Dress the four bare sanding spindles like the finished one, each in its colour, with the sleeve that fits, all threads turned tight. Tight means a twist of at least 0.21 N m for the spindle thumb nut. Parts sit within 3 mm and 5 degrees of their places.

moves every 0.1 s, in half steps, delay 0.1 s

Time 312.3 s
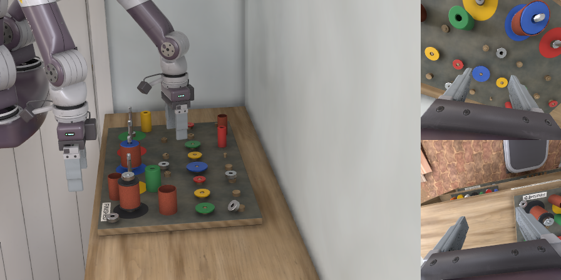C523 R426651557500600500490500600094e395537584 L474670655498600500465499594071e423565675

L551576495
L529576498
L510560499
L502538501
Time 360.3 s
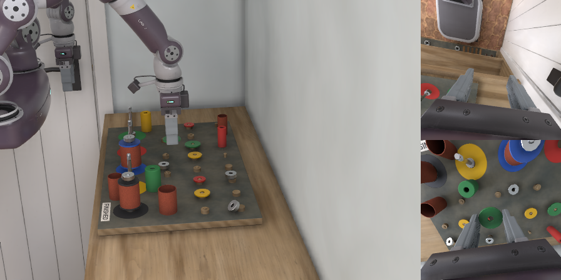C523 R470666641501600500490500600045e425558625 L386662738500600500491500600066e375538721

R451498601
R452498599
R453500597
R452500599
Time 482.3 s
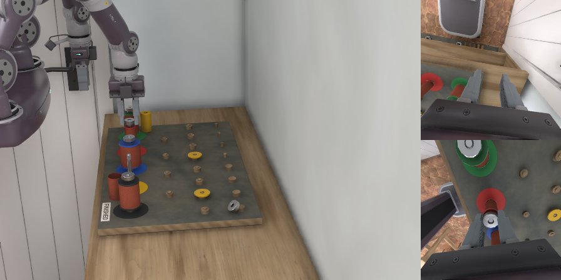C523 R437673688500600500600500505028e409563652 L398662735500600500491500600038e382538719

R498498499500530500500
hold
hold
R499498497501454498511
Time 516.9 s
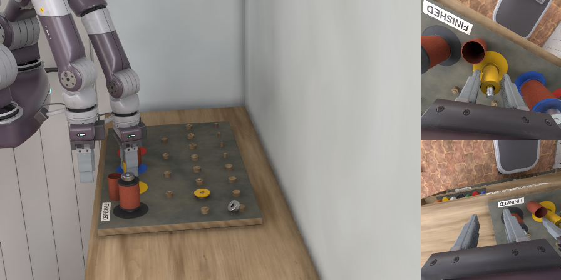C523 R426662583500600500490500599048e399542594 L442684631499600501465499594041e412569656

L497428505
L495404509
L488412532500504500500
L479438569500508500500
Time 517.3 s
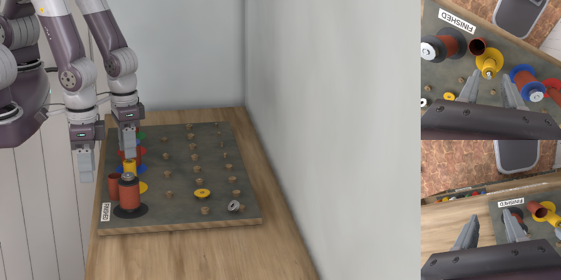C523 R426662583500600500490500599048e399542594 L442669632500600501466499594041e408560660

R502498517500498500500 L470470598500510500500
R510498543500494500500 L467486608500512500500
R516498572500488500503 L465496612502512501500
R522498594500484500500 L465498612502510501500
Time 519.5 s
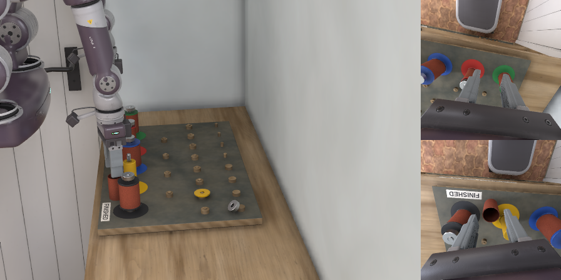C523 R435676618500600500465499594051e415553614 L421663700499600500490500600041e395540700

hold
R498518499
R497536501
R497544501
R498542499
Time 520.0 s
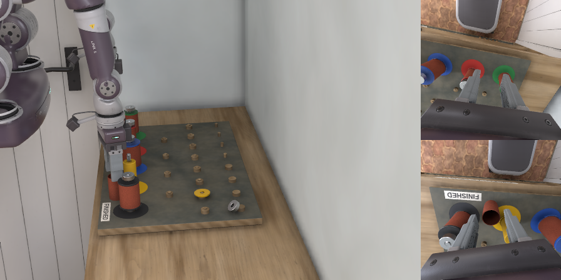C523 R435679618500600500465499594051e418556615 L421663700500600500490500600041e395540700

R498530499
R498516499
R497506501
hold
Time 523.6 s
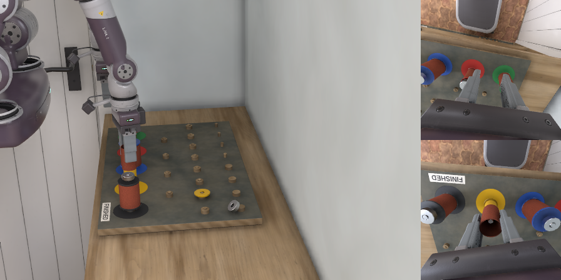C523 R443675630500600500465500594036e417554621 L421663700500600500490500600041e395540700

R498536499
R498520499
hold
hold
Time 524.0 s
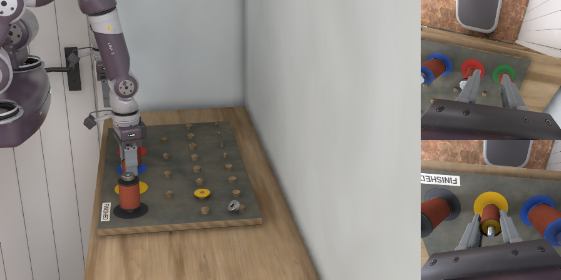C523 R443683630500600500465500594036e422560623 L421663700499600500490500600041e395540700

R497498501
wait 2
R498498499
R498498499500500500510
hold
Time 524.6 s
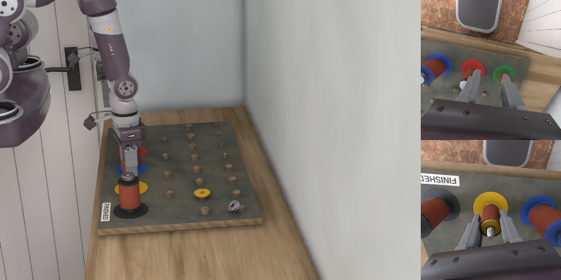C523 R443683630500600500465500594036e422560623 L421663700499600500490500600041e395540700

hold
hold
R498484499
R498458499
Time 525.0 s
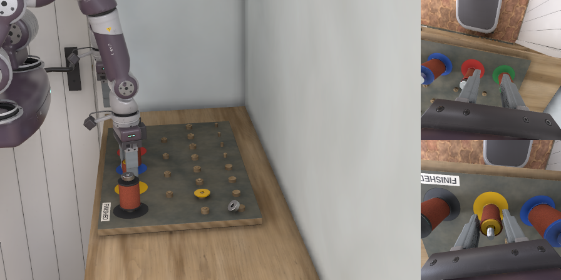C523 R443683630500600500465500594046e422560623 L421663700499600500490500600041e395540700

R504432498
R510416494
R538424487500500500507
R571452477
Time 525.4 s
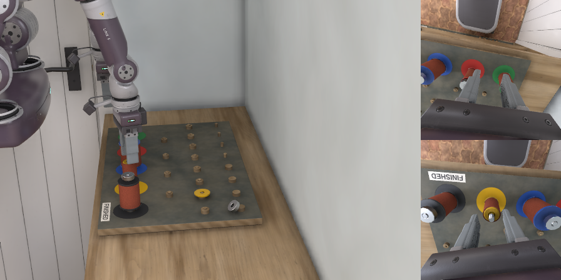C523 R444671630501600501465500594046e415551620 L421663700499600500490500600041e395540700

R597478469
R606494465
R608504466
R602514467
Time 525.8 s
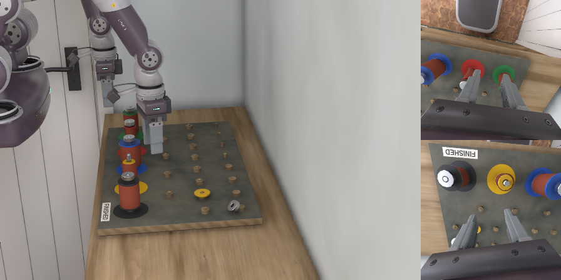C523 R462665624500600501465499594053e421552615 L421663700500600500490500600041e395540700

R594532469
R585554473
R566572478
R540580486
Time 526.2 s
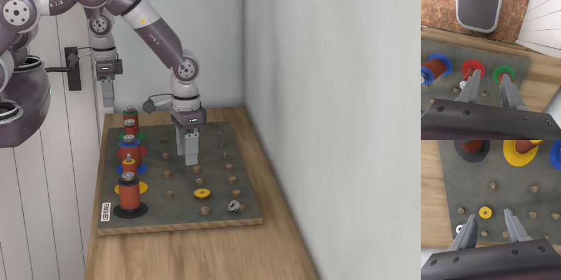C523 R482671618499600501465499594053e434565612 L421663700500600500490500600041e395540700

R520572493
R506554497 L497498501
R500530500
R497512501
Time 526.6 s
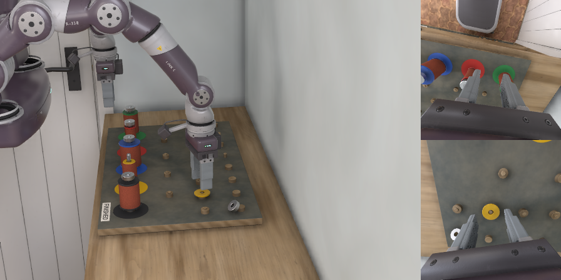C523 R489686616500600501465499594053e441578611 L421663700500600500490500600041e395540700

hold
hold
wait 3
R496498502
hold
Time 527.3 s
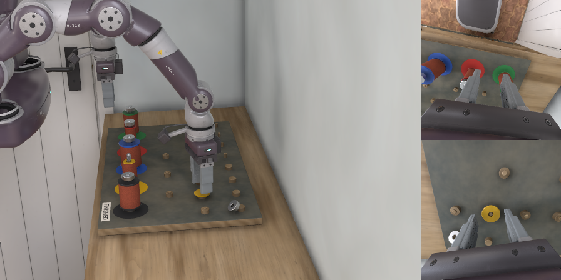C523 R489687616500600500465500594053e441579611 L421663700499600500490500600041e395540700

hold
hold
R498510499
R497520501
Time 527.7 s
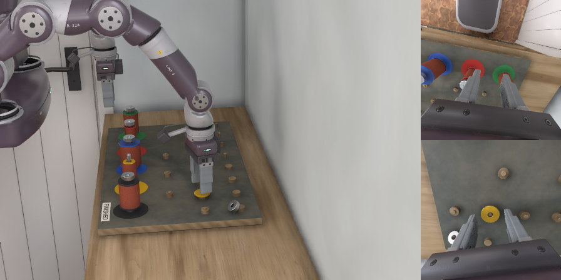C523 R488687616500600500465500594053e441579612 L421663700499600500490500600041e395540700

R497520501
R499514502
R500508500
R498506499
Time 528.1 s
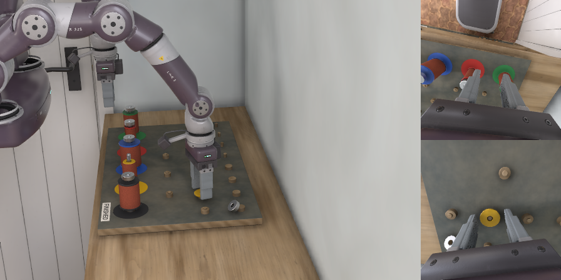C523 R488691616500600500465500594053e442582612 L421663700499600500490500600041e395540700

hold
hold
R497498501500500500480
hold
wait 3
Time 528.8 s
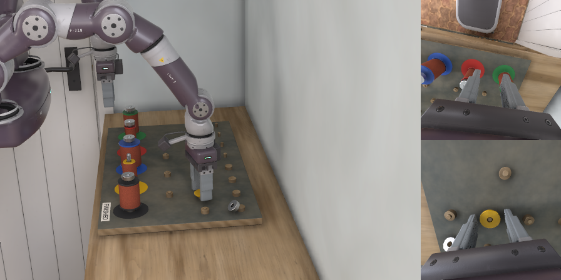C523 R488692616500600500465500594053e443582612 L421663700499600500490500600041e395540700

hold
R497494501
R497472501
R495446501
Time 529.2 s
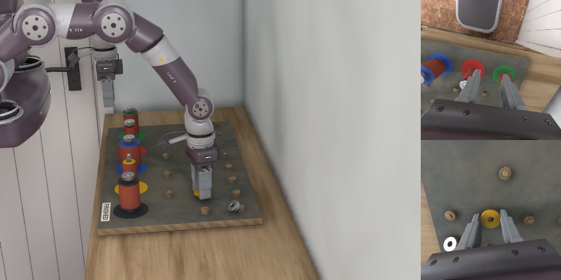C523 R488692616500600500465500594037e442582612 L421663700499600500490500600041e395540700

R483422506
R463412511
R442418517
R421436524
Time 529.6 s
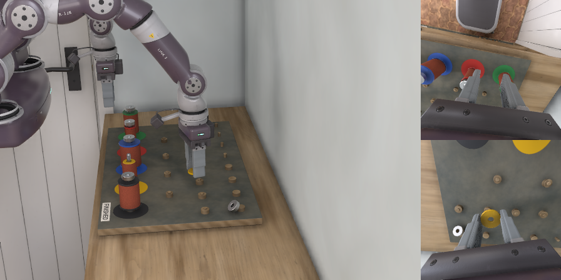C523 R484676618501600500465500594037e437570612 L421663700499600500490500600041e395540700

R407460529
R399478531
R394490531
R397496530
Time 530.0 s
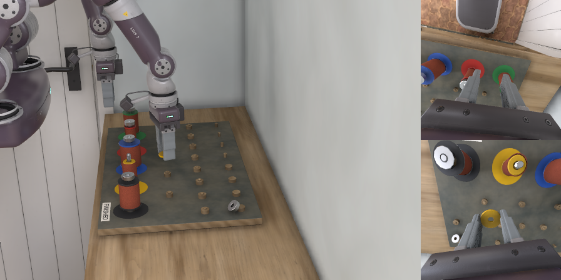C523 R467669623501600500465500594037e425556615 L421663700499600500490500600041e395540700

R405500528
R417500523
R439500518
R459500511
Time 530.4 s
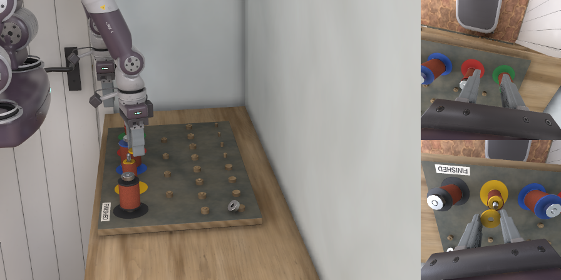C523 R447668629501600500465500594037e415550619 L421663700499600500490500600041e395540700

R480498507
R492498502
hold
R498500499
hold
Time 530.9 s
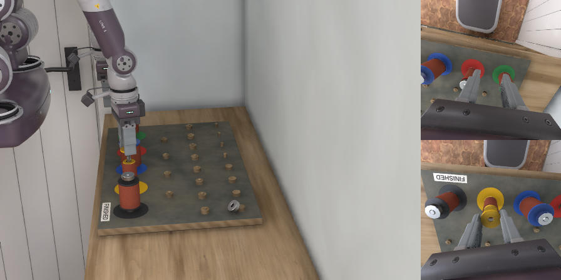C523 R443668630500600501465500594037e413549620 L421663700499600500490500600041e395540700

hold
R498504499
R498508499
R498510499
R498510499
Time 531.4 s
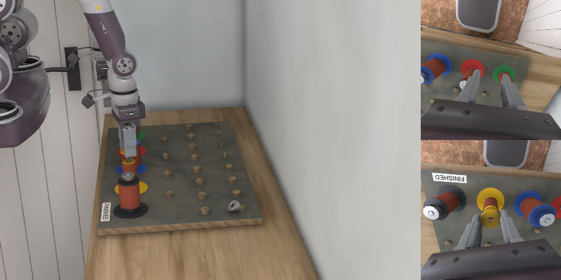C523 R443670630500600500465500594037e413550620 L421663700500600500490500600041e395540700

R498510499
R497512501
R497516501
R498520499
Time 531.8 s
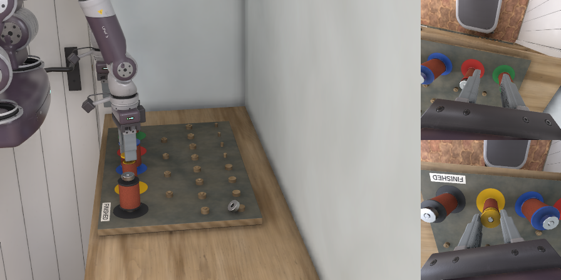C523 R443673630500600500465500594037e415552621 L421663700500600500490500600041e395540700

R498516499
R498510499
hold
hold
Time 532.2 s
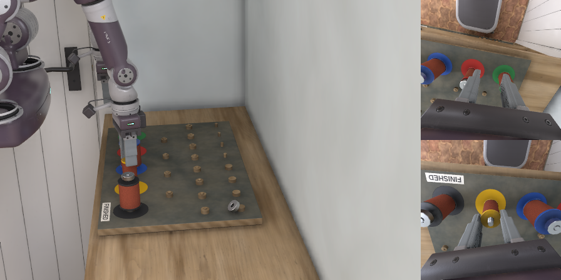C523 R443676630500600501465500594037e417554621 L421663700499600500490500600041e395540700

R498498499500500500511
hold
hold
hold
R497494501499500497500
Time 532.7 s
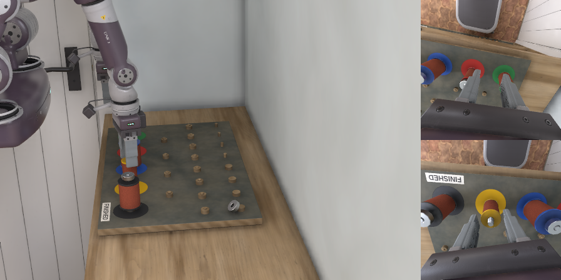C523 R443676630500600501465499594048e417554621 L421663700499600500490500600041e395540700

R503474499502500492500
R508452498504500486496
R527454490509502473500
R545468482511504460500
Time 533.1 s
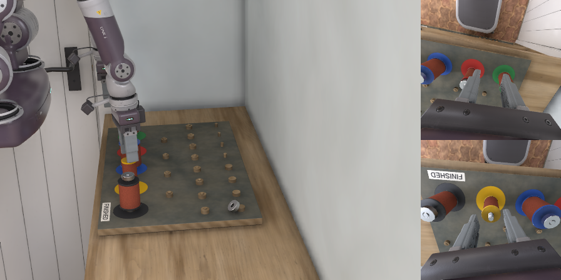C523 R444671630505600502465500594044e413550620 L421663700499600500490500600041e395540700

R559478474512506451500e470498468 Le502500501
R574482469514508441500
R585484462513508434500
R594484453514508441500
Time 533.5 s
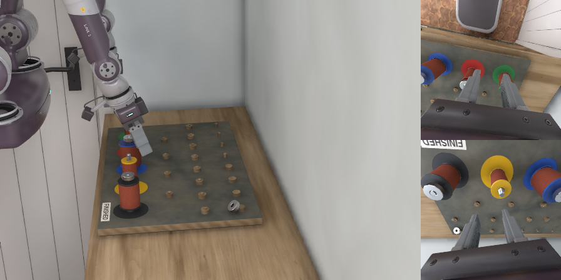C523 R456666626538592509469503595044e407549614 L421663700500600500490500600041e395540700

R596488450514506457500
R599494449514502476500
R602500448516500488500e544536452 Le502500501
R603506447517498494500
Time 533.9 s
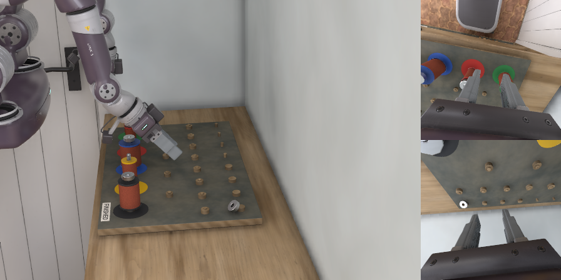C523 R476663616565574516474503596044e414556606 L421663700500600500490500600041e395540700

R599514445516496496500
R594530446508496498500
R589546447499498497500
R569562457493498496500
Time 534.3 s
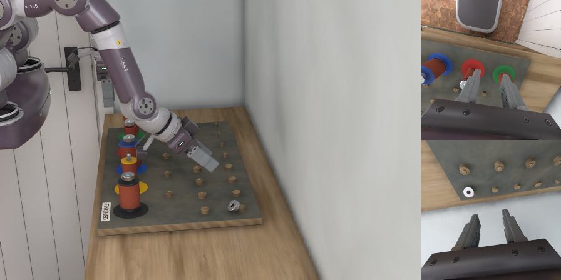C523 R497667605566570525471493595044e427565596 L421663700500600500490500600041e395540700

R548572470491496495500
R523564484491496495500
R508544493
R501524498497500498500
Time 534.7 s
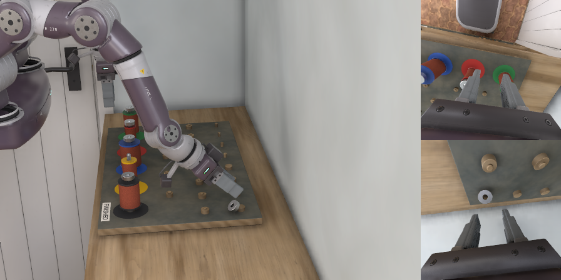C523 R508680598567570524468498595044e436580591 L421663700500600500490500600041e395540700

hold
hold
hold
R497516501501502498500
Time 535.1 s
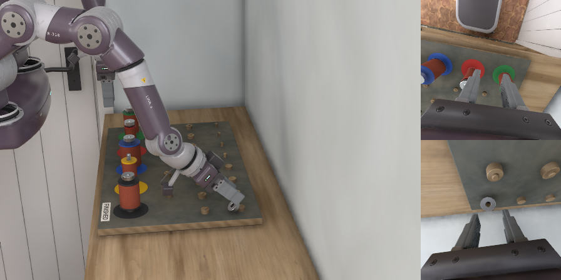C523 R509684598568570523468500595044e437583591 L421663700500600500490500600041e395540700

R498530499501504498500
R498532499501504498500
R497524501
R497514501
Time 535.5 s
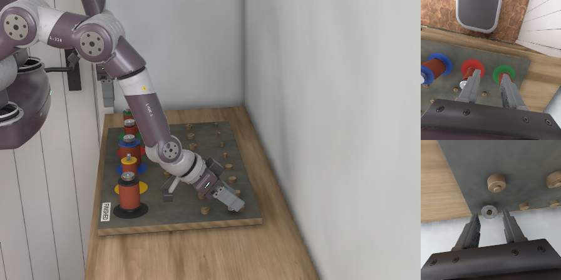C523 R509689598569569522470499595044e438587591 L421663700499600500490500600041e395540700

R497506501498500499479
hold
hold
hold
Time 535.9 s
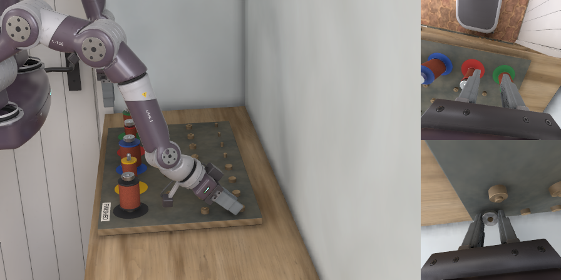C523 R509691598569569522470500595029e438589591 L421663700500600500490500600041e395540700

R497494501
R497472501498498499500
R496444502490490497500
R483418509468468491500
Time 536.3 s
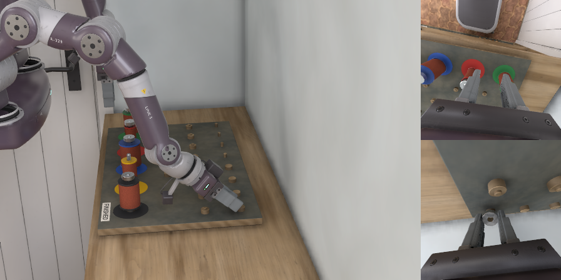C523 R509688598569569522469501595029e437588591 L421663700499600500490500600041e395540700

R469406517447444483500
R453420526442436480500
R445446531450442482500
R453466528463456488500
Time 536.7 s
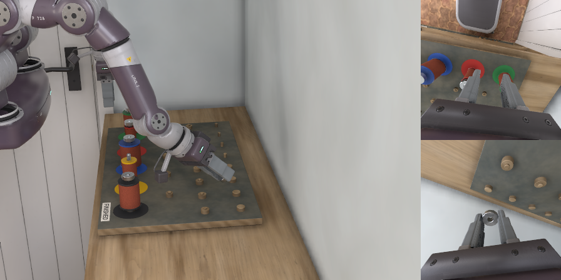C523 R502671601569568523440536571029e429573594 L421663700499600500490500600041e395540700

R470480520476472493500
R485492510489486496500
hold
hold
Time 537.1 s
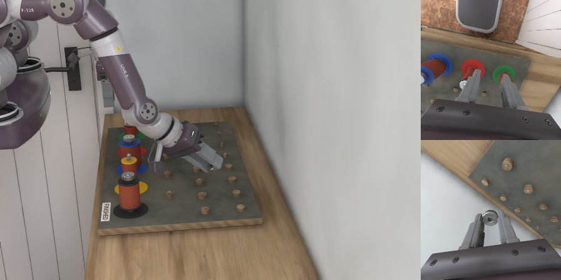C523 R497668605568569525431549554029e423568596 L421663700499600500490500600041e395540700

hold
R484494507477484496500
R469492514450468490500
R453490521425450486500
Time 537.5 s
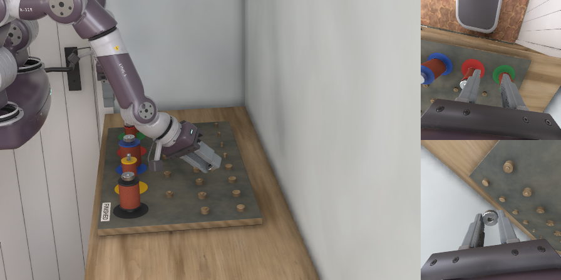C523 R495667605568570522429556542029e422567597 L422663699499600500490499600041e395540700

R443488527413440486500
R435488532412434488500
R430488536421436493500e441482533 Le502500501
R428490537446448510500e479456525 Le500500500
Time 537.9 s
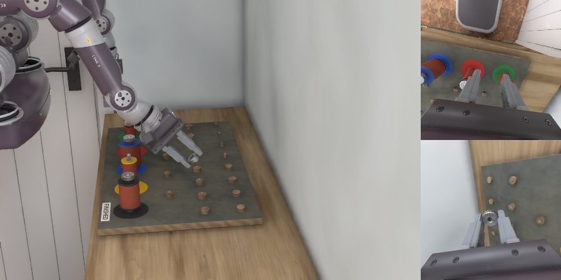C523 R483665611569572508432568473029e406566605 L421663700499600500490500600041e395540700

R422494538468462530500
R414498540478468561500
R404498541478466585500
R399490543473444582500
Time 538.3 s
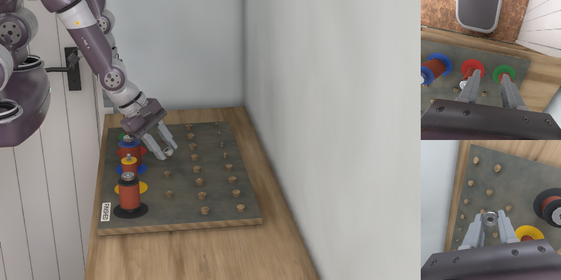C523 R466665618543590506430537439029e402557609 L421663700499600500490500600041e395540700

R402488545475414562500
R414490540482396538500
R427494534490396522500
R447498523497420510500
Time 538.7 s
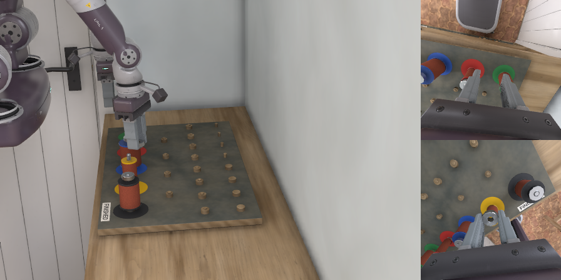C523 R448663628503600501472502404029e404552614 L421663700499600500490500600041e395540700

R469498514500450504500
R487498506500476500500
R496498502500492500500
hold
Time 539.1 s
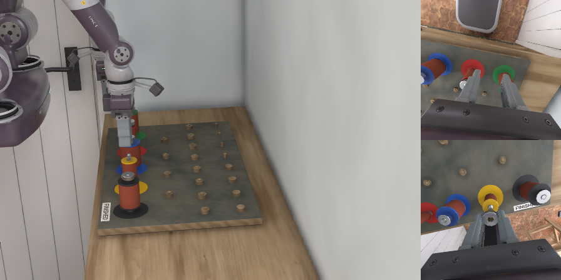C523 R442663630501600500503500400029e401551616 L421663700500600500490500600041e395540700

hold
R498512499
R497524501e524506510 Le498500499
R497526501
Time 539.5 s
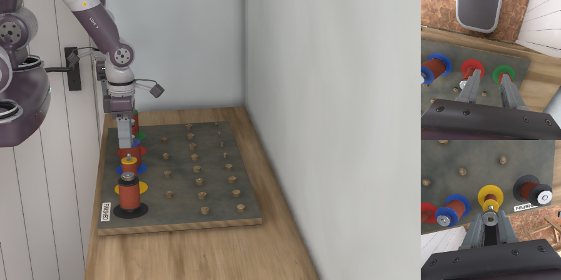C523 R442665630500600500504500400029e402551616 L421663700500600500490500600041e395540700

R500520500
R500514500
R498512499
R498510499
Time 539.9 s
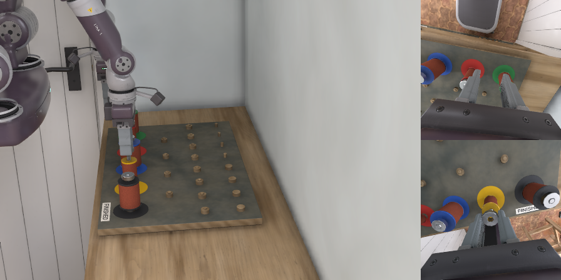C523 R442669631500600500504500400029e406553618 L421663700499600500490500600041e395540700

R498510499
R497510501
R497508501
R497504501
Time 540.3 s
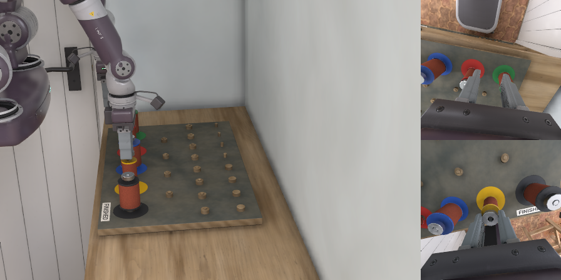C523 R442672630500600500504500400029e408555618 L421663700499600500490500600041e395540700

hold
hold
R498500503500548500500
R500500504500596500500
R500500504500620500500
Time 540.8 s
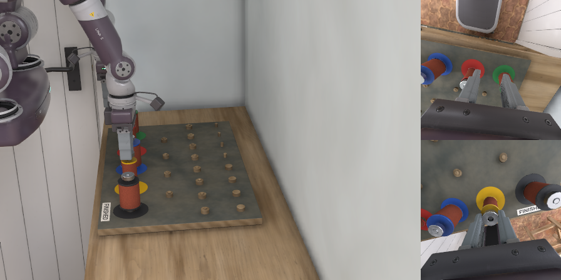C523 R442672630500600500492500400029e408555619 L421663700500600500490500600041e395540700

R500500504500622500500
R502500504500620500500
R502500504500620500500
R502500504500624500500
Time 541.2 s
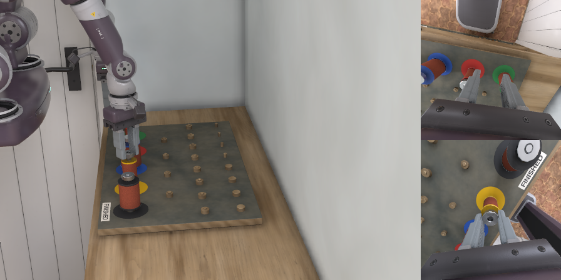C523 R443672631500600500419500441029e408555619 L421663700500600500490500600041e395540700

R502500501500624500500
R502500501500622500500
R503500499500622500500
R501500498500622500500
